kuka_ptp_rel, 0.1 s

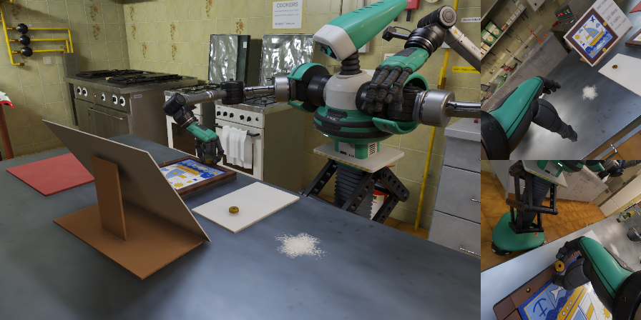R joints 94 40 -83 66 123 -101 -101, 519 -197 50, -2 2 -100, -67 75 3, 34, tips 15 23 125, 24 71 126, 6 72 126, -10 40 66, -21 39 59. L joints 102 99 -46 126 96 -88 29, 379 366 307, 16 0 -99, -99 0 -16, 96, tips 15 12 123, 21 -106 124, 4 -106 125, -13 -107 122, -28 -104 102. Torso joints 218. Base. Camera 1090 847 468, -53 -78 -34, -83 56 -1

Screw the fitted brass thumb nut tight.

R: PTP_REL {A1 -0.03, A2 0.34, A3 0.01, A4 0.58, A5 0.02, A6 0.43, A7 1.11}
R: GRIP(29.9)
R: SET_thumb({thumb_x 0.0, thumb_y 3.8, thumb_z -0.1})
R: SET_index({index_x 0.0, index_y -4.5, index_z 0.3})
R: SET_middle({middle_x 0.1, middle_y -4.6, middle_z -0.1})
